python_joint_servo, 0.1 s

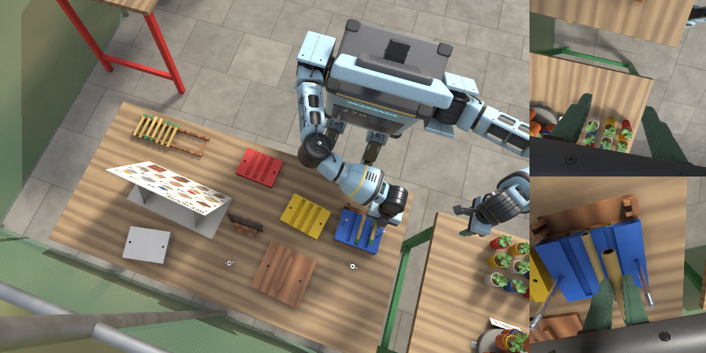R joints 111 -14 -101 71 -95 80 -93, 449 158 148, 19 -1 -98, 1 100 -1, 14. L joints 141 73 -105 111 -75 102 -52, 401 398 324, 1 -1 -100, -100 0 -1, 62. Torso joints 472. Base. Camera 859 -90 1540, -30 -14 -94, -34 94 -3
right.servo_j([1.933, -0.253, -1.760, 1.247, -1.653, 1.389, -1.615])
right.gripper.move(0.014)
left.servo_j([2.467, 1.270, -1.826, 1.931, -1.301, 1.787, -0.904])
left.gripper.move(0.062)
torso.move(0.472)
base.move(0.000, 0.000, 0.000)

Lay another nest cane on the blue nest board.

right.servo_j([1.890, -0.258, -1.796, 1.235, -1.683, 1.353, -1.616])
right.gripper.move(0.000)
left.servo_j([2.467, 1.272, -1.826, 1.931, -1.301, 1.787, -0.905])
